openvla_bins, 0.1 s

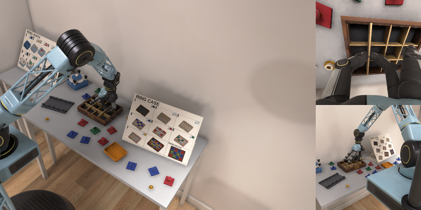R -334 24 1650, -22 69 68, -83 -51 25, 0, tips 0 -10 175, 30 108 170, 0 10 178, -30 120 161. Camera 1987, 11 -75 -65

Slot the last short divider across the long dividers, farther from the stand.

128 130 130 128 128 128 0 128 128 128 128 128 128 128 128 128 128 128 128
